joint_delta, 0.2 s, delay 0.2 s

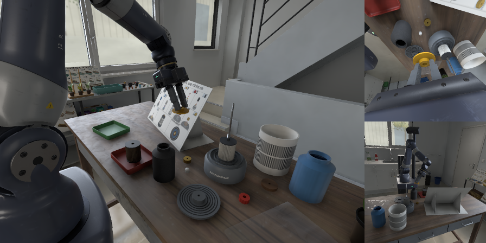R joints -24 26 87 -28 76 -65, 470 71 245, 7 -47 -88, 99 14 0, 24. Torso joints 570. Base. Camera 104 -372 438, 59 70 -40, 77 -64 3

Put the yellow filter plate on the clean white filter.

R610554343501582430477 B500500500
